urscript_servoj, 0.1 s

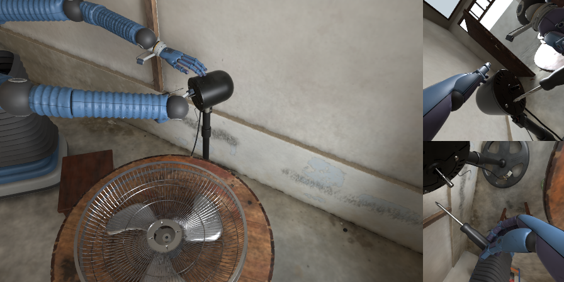R joints -57 131 55 48 157 -103 66, 846 -506 835, -35 94 -6, 0 -7 -100, 22, tips 16 24 145, 23 61 142, 6 61 142, -10 45 133. L joints 111 -11 -90 47 61 -29 31, 1000 -416 851, 39 -31 -87, -62 61 -50, 12, tips 62 -120 84, 26 -146 125, 5 -148 135, -15 -147 125. Torso joints 127. Camera 765 -1476 1616, 23 65 -73, 96 -29 5
servoj([-0.9897, 2.2929, 0.9526, 0.8448, 2.7477, -1.7982, 1.1548]) # right
rq_move(207) # right
set_thumb([0.016, 0.024, 0.145]) # right
set_index([0.023, 0.061, 0.142]) # right
set_middle([0.006, 0.061, 0.142]) # right
set_ring([-0.010, 0.045, 0.133]) # right
servoj([1.9320, -0.1923, -1.5646, 0.8168, 1.0671, -0.5090, 0.5468]) # left
rq_move(229) # left
set_thumb([0.062, -0.120, 0.084]) # left
set_index([0.026, -0.146, 0.125]) # left
set_middle([0.005, -0.148, 0.135]) # left
set_ring([-0.015, -0.147, 0.125]) # left
set_torso([0.127])

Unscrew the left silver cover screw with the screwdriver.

rq_move(240) # right
set_thumb([0.019, 0.054, 0.143]) # right
set_index([0.021, 0.044, 0.135]) # right
set_middle([0.006, 0.051, 0.138]) # right
servoj([1.9316, -0.1928, -1.5647, 0.8157, 1.0706, -0.5110, 0.5439]) # left
rq_move(221) # left
set_thumb([0.062, -0.121, 0.084]) # left
set_index([0.026, -0.145, 0.126]) # left
set_middle([0.005, -0.157, 0.129]) # left
set_ring([-0.014, -0.144, 0.127]) # left
